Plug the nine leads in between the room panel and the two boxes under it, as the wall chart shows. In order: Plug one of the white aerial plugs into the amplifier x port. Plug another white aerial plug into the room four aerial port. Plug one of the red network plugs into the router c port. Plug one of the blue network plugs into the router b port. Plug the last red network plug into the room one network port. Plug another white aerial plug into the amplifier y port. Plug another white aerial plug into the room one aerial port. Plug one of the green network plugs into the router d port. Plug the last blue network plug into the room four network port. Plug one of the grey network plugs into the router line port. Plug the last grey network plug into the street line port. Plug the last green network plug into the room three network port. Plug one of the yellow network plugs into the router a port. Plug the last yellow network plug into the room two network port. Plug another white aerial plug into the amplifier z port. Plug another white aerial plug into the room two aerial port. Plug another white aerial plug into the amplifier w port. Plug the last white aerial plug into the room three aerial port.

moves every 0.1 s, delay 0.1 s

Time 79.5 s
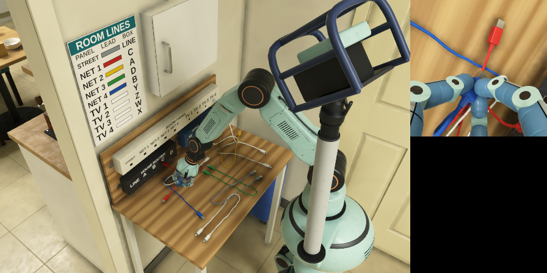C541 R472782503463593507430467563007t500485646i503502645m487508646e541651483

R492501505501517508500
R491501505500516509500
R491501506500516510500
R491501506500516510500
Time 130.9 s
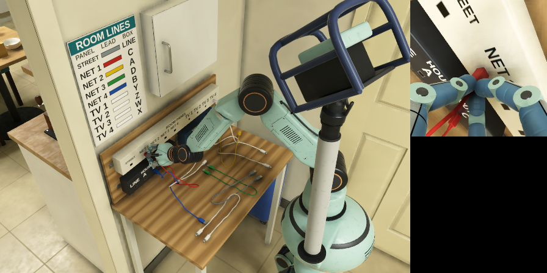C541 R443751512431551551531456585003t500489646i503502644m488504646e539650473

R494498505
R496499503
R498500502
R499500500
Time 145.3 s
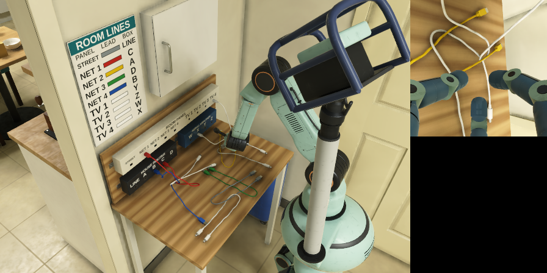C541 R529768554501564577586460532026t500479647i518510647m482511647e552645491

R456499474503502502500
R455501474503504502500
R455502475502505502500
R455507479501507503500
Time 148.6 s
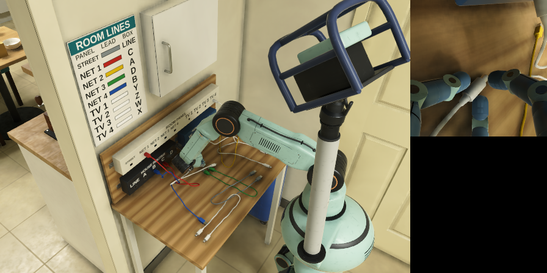C541 R491799560524560577593464500017t500484647i515509647m487510647e521689493

Rt500512496m506493495
Rt500508497m505489495
hold
hold
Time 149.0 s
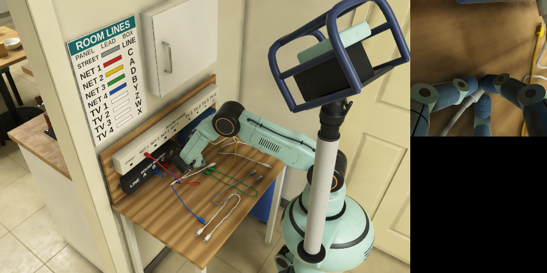C541 R491799560524560576593464500009t500490646i509505647m488512647e521689494

hold
hold
hold
R500501500
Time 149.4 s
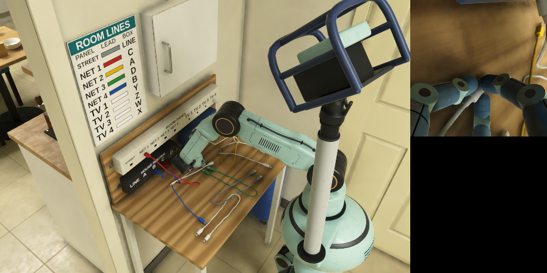C541 R491799560524560576593464500009t500490647i509505647m488511647e521689493

R500503500
hold
R500501500
R500498500i499499499
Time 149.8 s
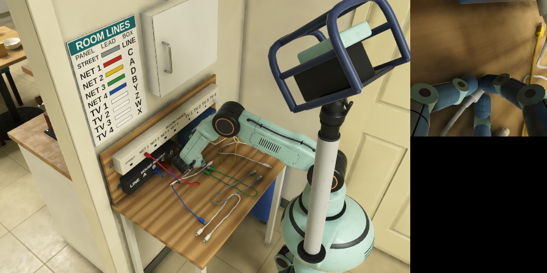C541 R491800560524560577593464500009t500490647i509505647m489512647e521690493

R500495500
R500492500
R500490500
R500489500m507489495
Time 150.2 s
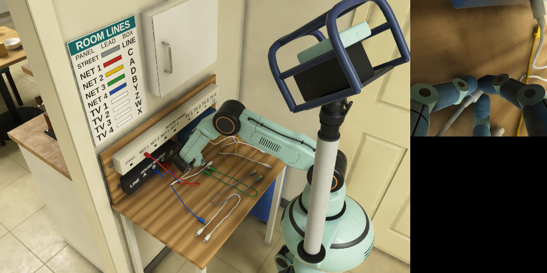C541 R491797560524560576593464500008t500490647i508505646m488511647e522688493

R500489500i500500501
R500493500
hold
hold
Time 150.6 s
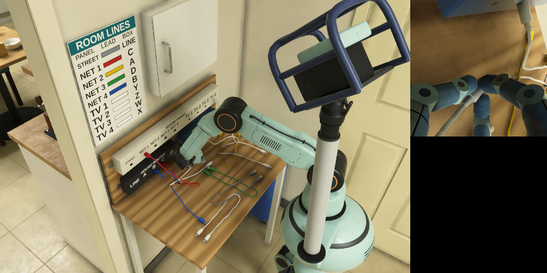C541 R491793560524560576593464500008t500490647i508505647m488511647e523685493

R503496501501504500500
R506492501501507499500
R509489501502509499500
R513487501502512499500
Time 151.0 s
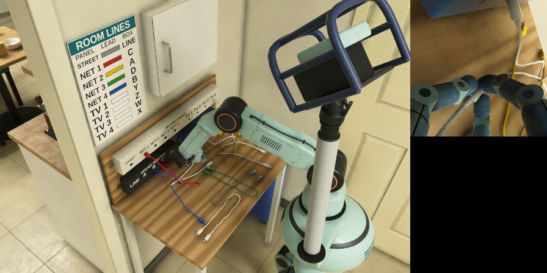C541 R493791560529559575593463493008t500490647i508505647m488511647e523684493

R516485502503513498500
R519485503503513498500
R522488504502510498500
R523490505501507498500
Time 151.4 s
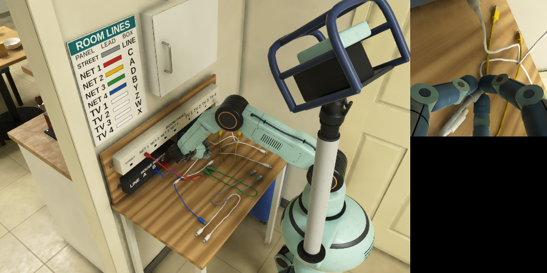C541 R502784561545555570589462474008t500490647i508505647m488511647e524682495

R525492505501506499500
R527493505502505499500
R528494506501504499500
R529495507501504499500
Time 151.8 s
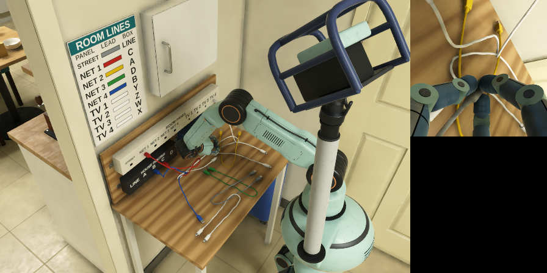C541 R514781563551553568586461467008t500490647i508505647m488511647e528677497

R530495508501504499500
R529496508501503499500
R528496509501502499500
R528495510500502499500
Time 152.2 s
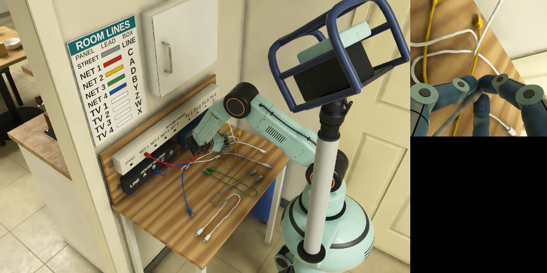C541 R525779566554552567584461463008t500490647i508505647m488511647e532674500

R528495511500502499500
R528495513501502499500
R525496513501502499500
R523495514501502499500
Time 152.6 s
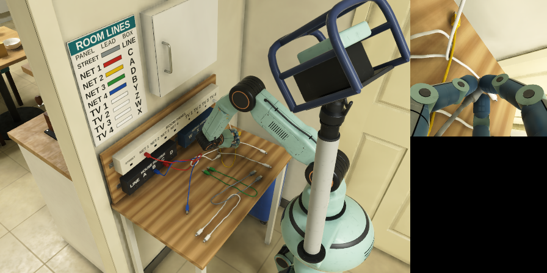C541 R537777572556551565582460460008t500490647i508505647m488511647e537670504

R524494516
R524494517501501499500
R523494517
R523494518501501499500
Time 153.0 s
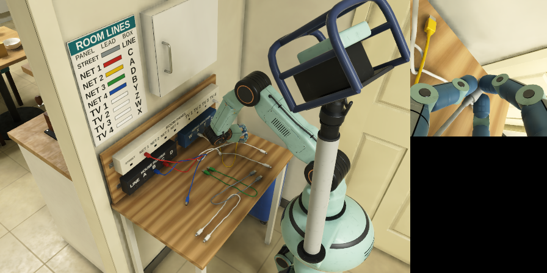C541 R548775578558549565581460458008t500490647i508505647m488511647e542668509

R523494519501501499500
R524494520501501499500
R523494519
R523494520
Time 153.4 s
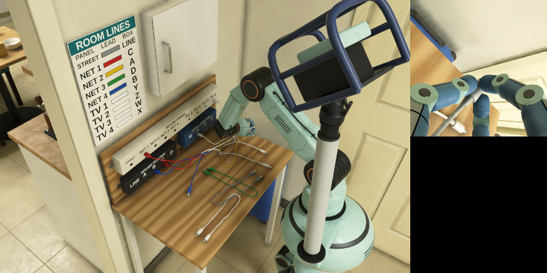C541 R558772587560548564580459456008t500490647i508505647m488511647e548666513

R523495519500500499500
R523495520
R522494520
R521494520
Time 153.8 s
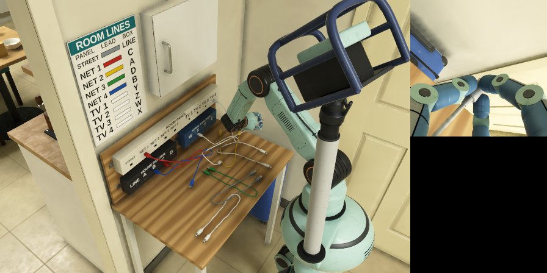C541 R567770595560548564580458456008t500490647i508505647m488511647e554664518

R522494520
R522495520
R522495521
R521495521
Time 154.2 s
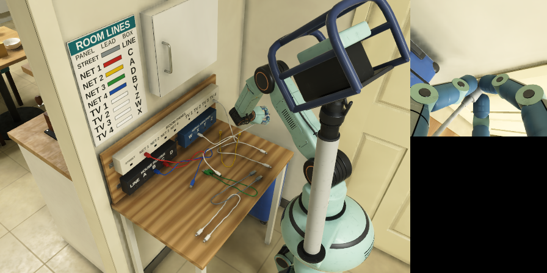C541 R577767604560548564580458456008t500490647i508505647m488511647e560664522

R521495521
R520496520
R516497516
R512497512
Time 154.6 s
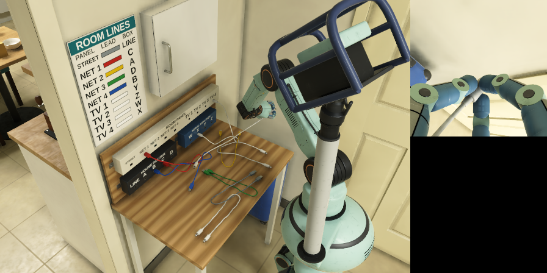C541 R586765613560548564580458456008t500490647i508505647m488511647e567664526

R506498507
hold
hold
hold
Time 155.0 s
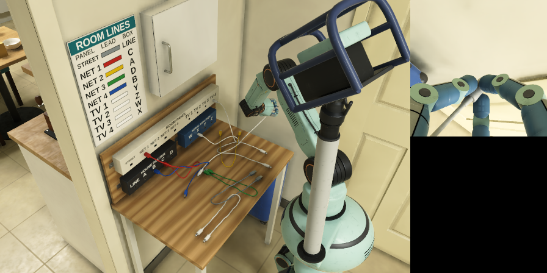C541 R588765615560548564580458456008t500490647i508505647m488511647e568664527

hold
hold
hold
hold
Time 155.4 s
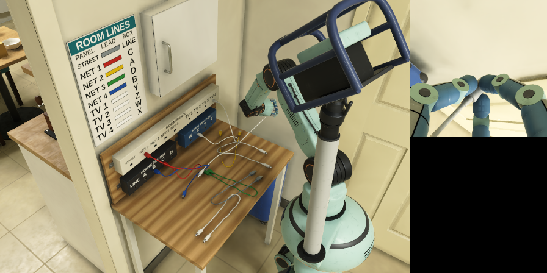C541 R588765615560548564580458456008t500490647i508505647m488511647e568664527

hold
R501497502501500499500
R502493505502500498500
R503488508503500497500
R504485510504500496500
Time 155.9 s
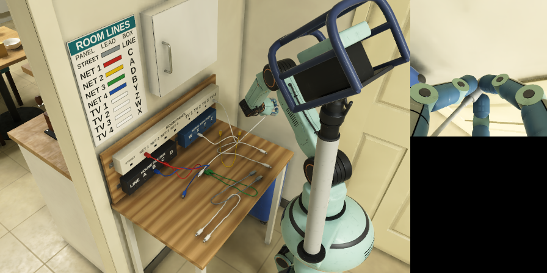C541 R589763617561545565579458456008t500490647i508505647m488511647e569664527

R505481512504500496500
R505479513504500495500
R504477513505500495500
R503477512505500495500
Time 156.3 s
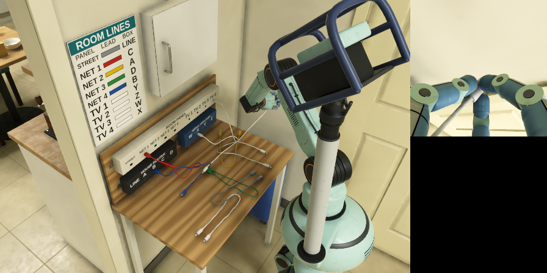C541 R590755621563538567576456453008t500490647i508505647m488511647e570663527

R504476511504500495500
R504476511504500495500
R503476510504500495500
R503477509504500496500
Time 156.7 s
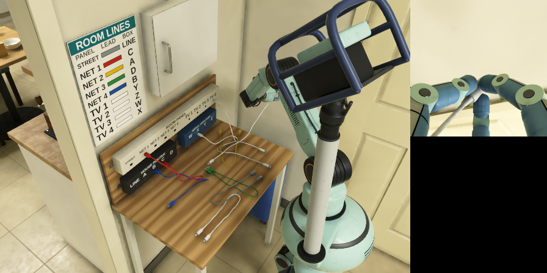C541 R592744627566529569573453450008t500490647i508505647m488511647e571662527

R502481507503500497500
R501486505502500497500
R500492503
hold
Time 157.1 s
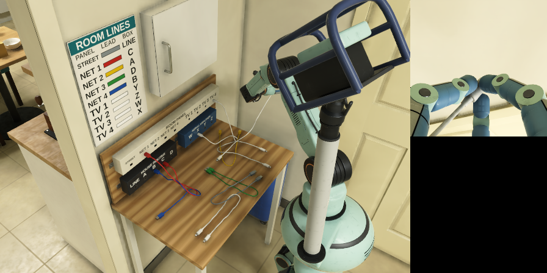C541 R593735630567522571570452448008t500490647i508505647m488511647e572661526

R500500500501500500500
hold
hold
R494498494
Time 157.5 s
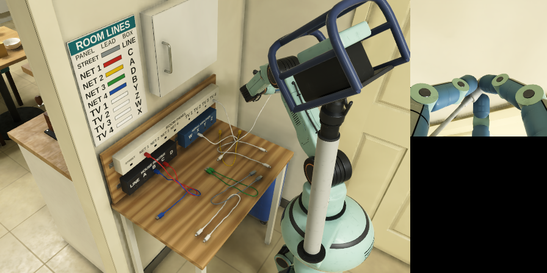C541 R593735630567522571570452448008t500490647i508505647m488511647e572661526

R486495488
R478492483499497501500
R472490480498494501500
R464485480498490501500
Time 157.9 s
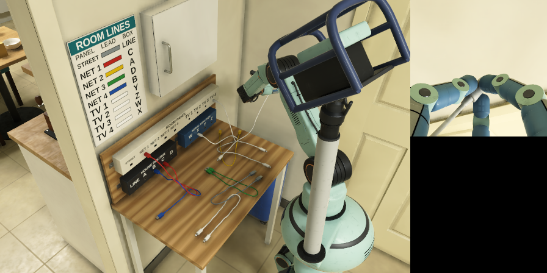C541 R586733625565523573572452450008t500490647i508505647m488511647e569656520

R458482481497487502500
R457481485497485503500
R457481490496484503500
R459482494496483502500
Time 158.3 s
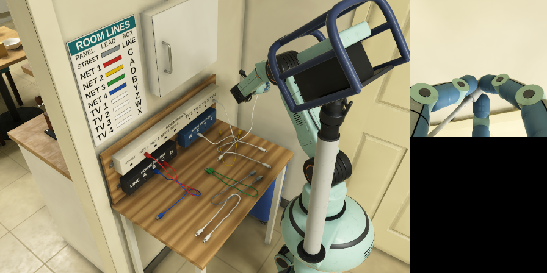C541 R570726618551527582581453465008t500490647i508505647m488511647e568648512

R462483496496483501500
R463484497495482501500
R465488496495483502500
R466494492495482502500
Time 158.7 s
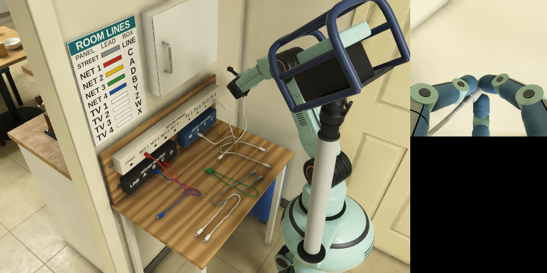C541 R552719616528533590588453490008t500490647i508505647m488511647e569642503

R467500489496482501500
R471508485496482500500
R476515481495482500500
R484521480495482500500
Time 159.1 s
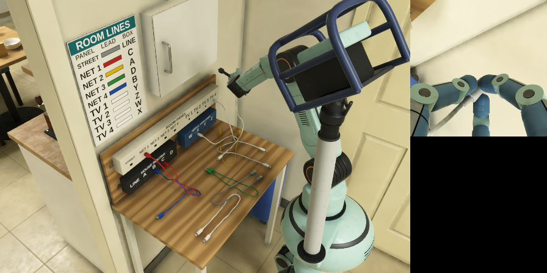C541 R537719611503539592587454516008t500490647i508505647m488511647e571638498

R489525479495482500500
R494528479495482500500
R497529480495483499500
R499530481496483499500
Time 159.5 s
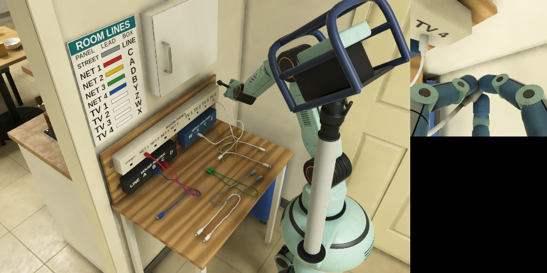C541 R530731601477546586578456544008t500490647i508505647m488511647e574636497

R499532481496482499500
R497533482495482498500
R496534484495483498500
R493536487496483498500
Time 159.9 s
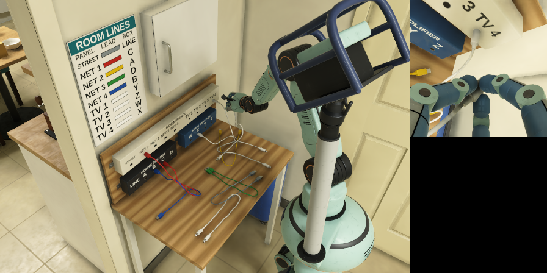C541 R529743593460552576564457563008t500490647i508505647m488511647e575638501

R489538490496482498500
R485541494496482497500
R481543499497483497500
R477543505497483497500
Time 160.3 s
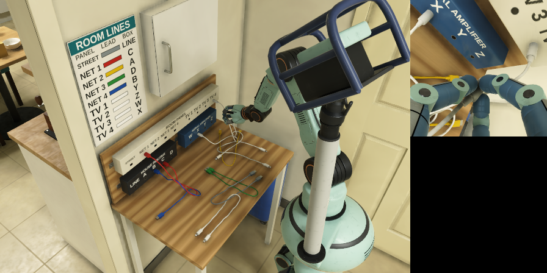C541 R523762588443559558542460582008t500490647i508505647m488511647e572650516

R474541510497485497500
R476534513498488498500
R479527513499491499500
R484519511
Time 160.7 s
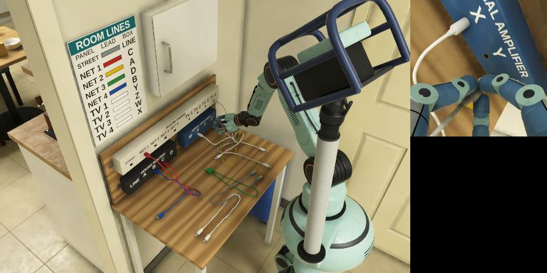C541 R513778591436563544524462589008t500490647i508505647m488511647e568661524

R488512508500498500500
R491507506
R495505504
R498502502
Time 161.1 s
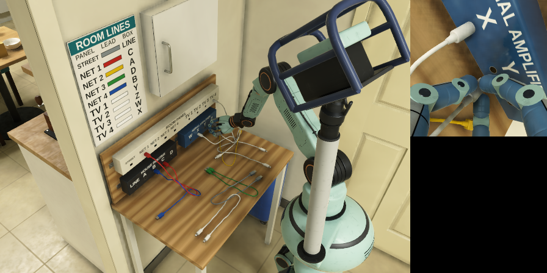C541 R507784594434563541519462590008t500490647i508505647m488511647e565669528

hold
hold
hold
R497499502
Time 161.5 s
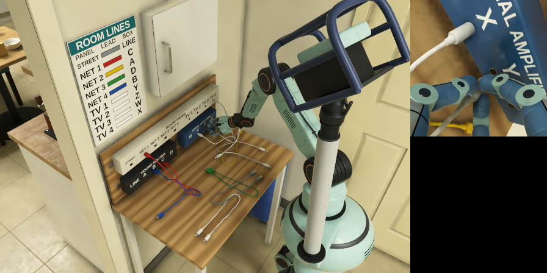C541 R507784595434563541520462590008t500490647i508505647m488511647e565669529

R495499504501499500500
R495500504
R497500504
R498501503
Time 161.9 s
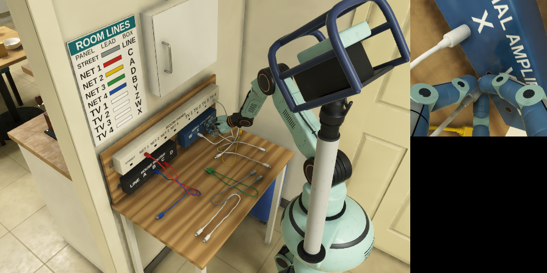C541 R505784596434563541519461590008t500490647i508505647m488511647e564670529

R498501502
R498501501
R499500501
R499501502
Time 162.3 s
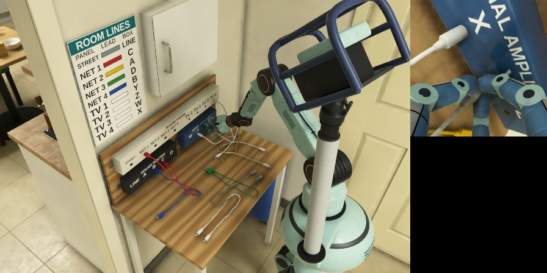C541 R505785597434563541519461590008t500490647i508505647m488511647e564671529

hold
R499500502
R498500502i500500499
R497500502i500501499
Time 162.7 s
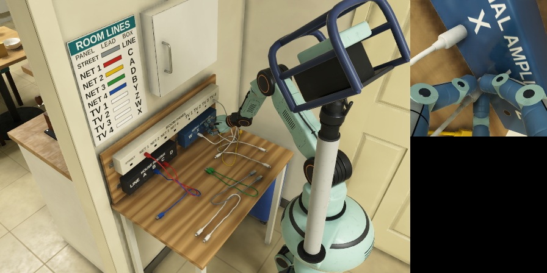C541 R504785598434563541519461590008t500490647i508505647m488511647e564671529

R497500502i500501498
R497500502i500501499
Ri500500501
hold
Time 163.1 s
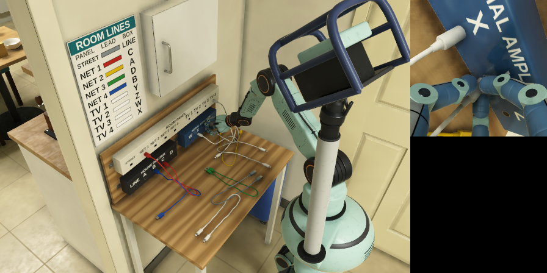C541 R504785598434563541519461590009t500489647i508505645m487510647e564672529

hold
R498500502
R497500503
hold
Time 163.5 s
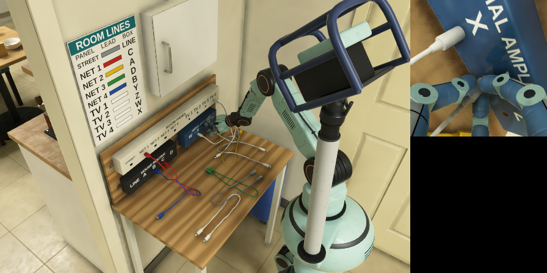C541 R504785598434563541519461590009t500489647i508505647m487510647e564672529

R497501502
hold
hold
hold
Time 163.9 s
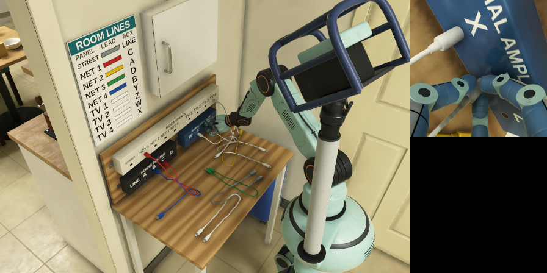C541 R503785598434563541519461590009t500489647i508505647m487510647e563672529

R499500501t500506498m506493497
R500500500t500502499m502498499
R502502499502502502500t500499500i501501500m499501500
R504504498504503505500t500497500i503502500m497502500
R506505497504504506500t500494500i506504500m495502500
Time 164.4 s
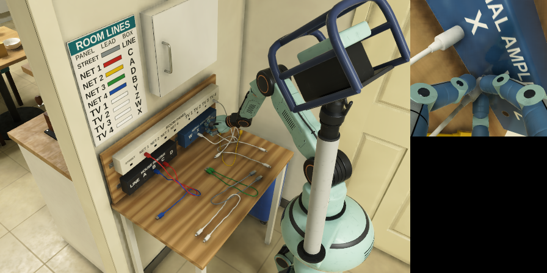C541 R504785598433560543521460589011t500488647i509505647m486511647e563672529

R508505496504505507500t500491499i508504500m493502499
R507504497504504506500m496500499
R504503498503502504500t500497500m500498500
R502502499502501502500
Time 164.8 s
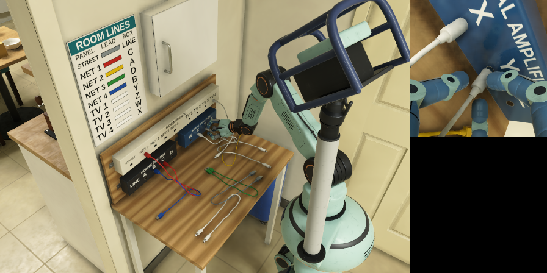C541 R507787597431552550530457585025t500479646i516509647m481512646e563674531

Rt500501500
Rm502499500
hold
Rt500505500i495497500m505497500
hold
